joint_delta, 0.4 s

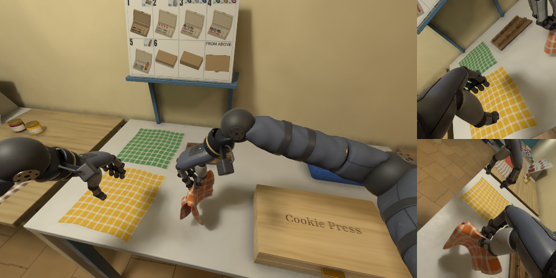R joints 80 25 -76 105 88 -64 -5, 448 55 166, -2 0 -100, 11 99 0, 0, tips 15 36 125, 22 51 126, 5 51 126, -12 45 121, -28 49 110. L joints 41 76 -33 135 65 -75 42, 436 274 173, 1 -1 -100, -98 21 -1, 55, tips 15 -12 124, 21 -82 125, 4 -82 126, -12 -82 122, -28 -84 110. Torso joints 649. Base. Head 1 38. Camera 136 2 573, 79 2 -62, 3 -100 0

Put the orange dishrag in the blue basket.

R499497499491503500494499t503531486i497483492m500492496r500499499l500500500 L500495498492499500495501t500501500i499500500m500500500r500500500l500500500 B535501519
